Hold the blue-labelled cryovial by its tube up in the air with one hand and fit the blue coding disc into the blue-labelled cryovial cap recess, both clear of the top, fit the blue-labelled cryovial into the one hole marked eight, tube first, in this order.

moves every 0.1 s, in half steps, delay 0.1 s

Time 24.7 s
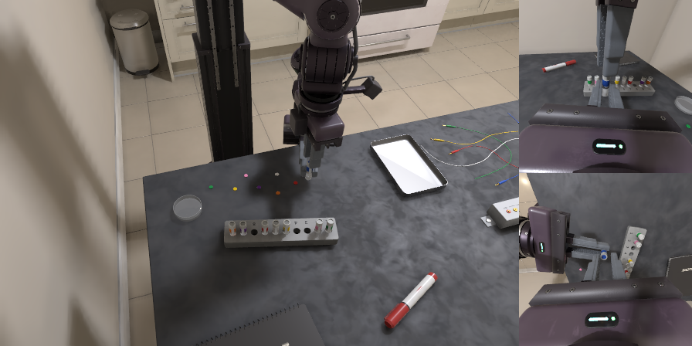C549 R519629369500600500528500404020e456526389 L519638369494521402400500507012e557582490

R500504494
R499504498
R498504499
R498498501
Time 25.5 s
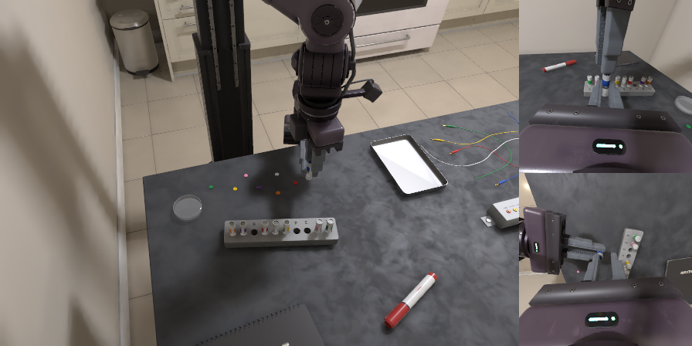C549 R521629369511599503529500404020e451526386 L519638369494521402400500507012e557582490

R500496515509500467500
R500498515511500468500
R500500515511500468500
R501502511509500467500
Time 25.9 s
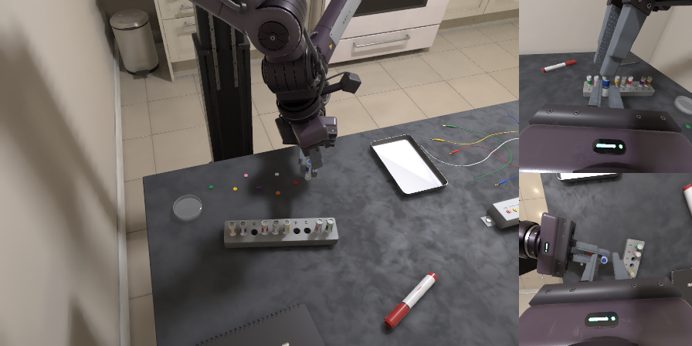C549 R521629372535593511529500404026e433529382 L519638369494521402400500507012e557582490

R498504506508500469500
R497504503511500468500
R498504501511500468500
R498504501509500467500
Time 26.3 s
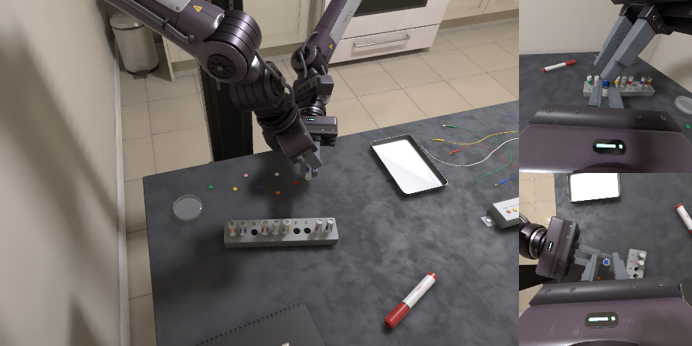C549 R521630372554583516528500404026e420536382 L519638369494521402400500507012e557582490

R498502501509500467500
R498502501508500469500
R498502501508500471500
R498500501505500481500
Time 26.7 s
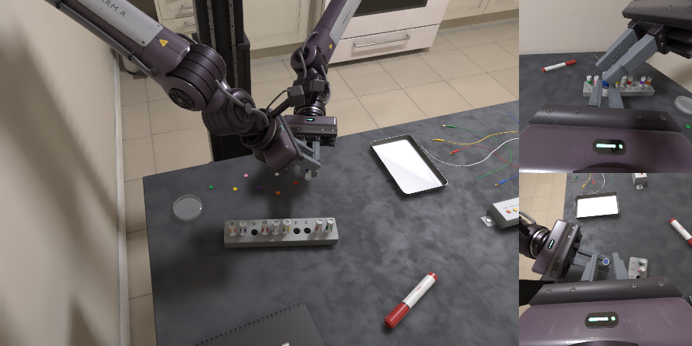C549 R521630372572566521529500404026e412543385 L519638369494521402400500507012e557582490

R498500501
hold
hold
hold
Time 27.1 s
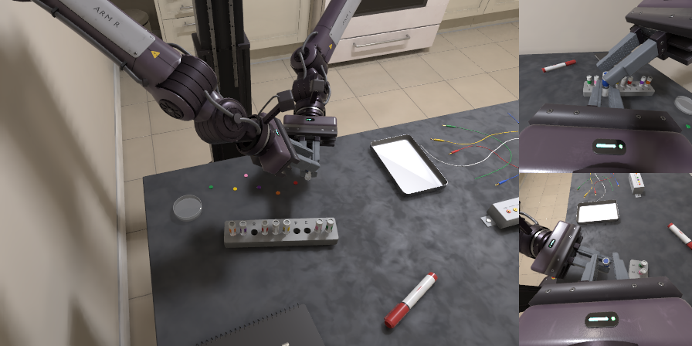C549 R520631372574564522529500404026e412544386 L519638369494521402400500507012e557582490

hold
R499498502500500500481
hold
hold
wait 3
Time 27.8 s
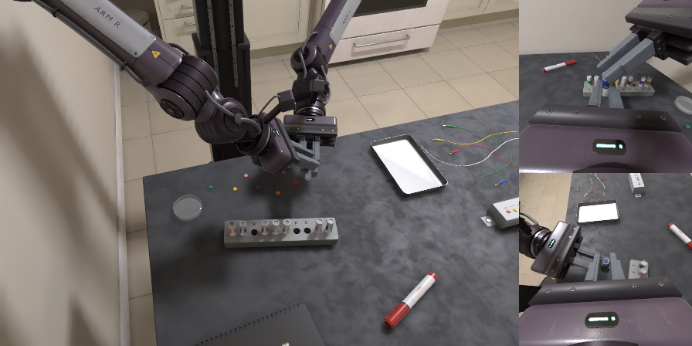C549 R521631371574564522528500404013e412543386 L519638369494521402400500507012e557582490

hold
hold
hold
hold
L499498502500500500519
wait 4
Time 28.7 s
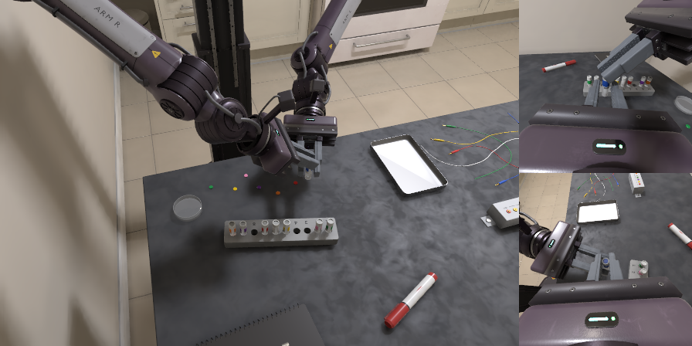C549 R521631372574564522529500404012e412543386 L519638369494521402400500507031e557582490

hold
R497492495 L499496510
R497480481 L499494525
R485476465500504500500 L500492537
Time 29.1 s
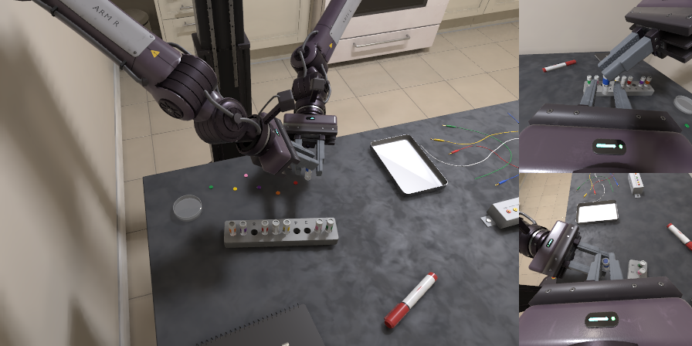C549 R520628368574564522528500404012e412542385 L519637373494521402400500507031e558581492

R463482453500510500500 L502490544
R444494447500516500500 L502490546
R429508449500518500500 L500490546
R424516452501518498500 L501490542
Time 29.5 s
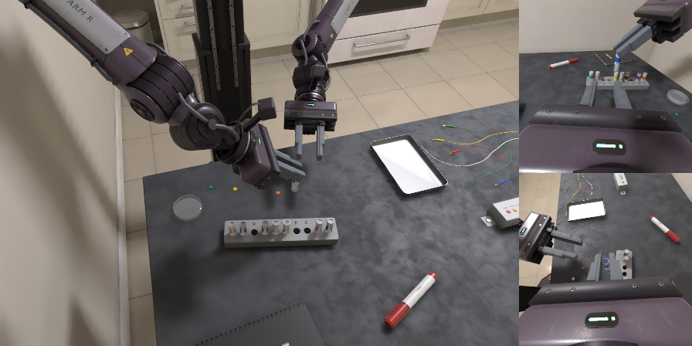C549 R507628357576564513516500401012e403541386 L519635382494521402400500507031e562578499

R426520453501518498500 L501490535
R437520458500516500500 L502494523
R454518465499512502500 L501498511
R473512476499508502500
